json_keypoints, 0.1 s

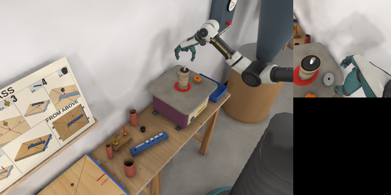R 650 -341 314, 1 1 -100, 97 25 1, 65, tips 15 7 124, 24 87 125, 7 87 125, -10 40 65, -21 39 59. Base. Camera 242 673 1099, 39 -58 -72, -84 -54 -2
{"arm": {"points": [648.7, -341.4, 433.8, 608.6, -351.4, 313.4, 690.6, -330.1, 314.1], "thumb": [15.2, 7.0, 124.3], "index": [23.9, 86.6, 125.3], "middle": [6.6, 87.0, 125.2], "ring": [-9.9, 40.0, 65.4], "little": [-21.1, 39.3, 59.4]}, "base": [0.0, 0.0, 0.000]}

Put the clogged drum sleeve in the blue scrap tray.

{"arm": {"points": [638.8, -318.5, 475.6, 598.0, -325.9, 355.3, 681.2, -309.6, 356.0], "thumb": [15.3, 6.7, 124.3], "index": [24.2, 87.1, 125.3], "middle": [6.5, 87.2, 124.8], "ring": [-10.0, 40.0, 65.9], "little": [-20.6, 39.4, 59.6]}, "base": [0.1, 0.0, 0.000]}
